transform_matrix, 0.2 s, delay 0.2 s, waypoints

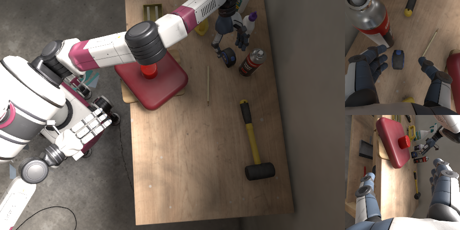R 395 162 177, 6 91 -41, 31 37 88, 126, tips 0 -75 145, 23 74 147, 0 74 147, -23 74 147. L 564 693 112, 52 -24 -82, -41 -91 1, 71, tips 0 46 145, 23 -42 147, 0 -42 147, -23 -42 146. Camera 654 244 1009, -10 12 -99, 76 65 0
right matrix: -0.950 0.306 0.061 0.395 0.178 0.371 0.912 0.162 0.257 0.877 -0.407 0.177; gripper: 0.126; thumb: 0.000 -0.075 0.145; index: 0.023 0.074 0.147; middle: 0.000 0.074 0.147; ring: -0.023 0.074 0.147
left matrix: 0.749 -0.406 0.523 0.564 -0.328 -0.914 -0.238 0.693 0.575 0.007 -0.818 0.112; gripper: 0.071; thumb: 0.000 0.046 0.145; index: 0.023 -0.042 0.147; middle: 0.000 -0.042 0.147; ring: -0.023 -0.042 0.146

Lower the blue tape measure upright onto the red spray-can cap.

right matrix: -0.949 0.308 0.062 0.396 0.180 0.371 0.911 0.162 0.257 0.876 -0.407 0.176; thumb: 0.000 -0.074 0.146
left matrix: 0.750 -0.403 0.525 0.565 -0.328 -0.915 -0.235 0.704 0.575 0.004 -0.818 0.112; gripper: 0.068; thumb: 0.000 0.044 0.145
